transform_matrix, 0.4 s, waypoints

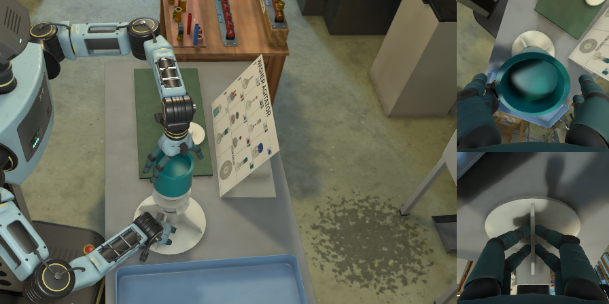R 461 -64 57, 10 46 -88, -98 21 0, 1, tips 19 -9 130, 19 8 131, -19 8 131, -19 -9 131. L 478 3 326, 0 0 -100, 73 68 0, 112, tips 18 76 125, 19 -76 126, -19 -76 126, -19 75 126. Base. Camera 589 -855 1516, 2 62 -79, 99 12 12
right matrix: -0.187 -0.977 0.100 0.461 -0.861 0.212 0.462 -0.064 -0.473 0.001 -0.881 0.057; gripper: 0.001; thumb: 0.019 -0.009 0.130; index: 0.019 0.008 0.131; middle: -0.019 0.008 0.131; ring: -0.019 -0.009 0.131
left matrix: -0.682 0.731 0.000 0.478 0.731 0.682 -0.002 0.003 -0.002 -0.002 -1.000 0.326; gripper: 0.112; thumb: 0.018 0.076 0.125; index: 0.019 -0.076 0.126; middle: -0.019 -0.076 0.126; ring: -0.019 0.075 0.126
base: 0.000 0.000 0.000

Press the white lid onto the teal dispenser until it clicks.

right matrix: -0.186 -0.977 0.100 0.461 -0.861 0.211 0.462 -0.064 -0.472 0.000 -0.881 0.057; gripper: 0.000; thumb: 0.019 0.000 0.127; index: 0.019 -0.009 0.122; middle: -0.019 -0.007 0.124; ring: -0.019 0.009 0.122
left matrix: -0.682 0.731 0.000 0.479 0.731 0.682 -0.002 0.028 -0.001 -0.002 -1.000 0.373; thumb: 0.018 0.063 0.130; index: 0.019 -0.063 0.131; middle: -0.019 -0.063 0.131; ring: -0.019 0.063 0.131
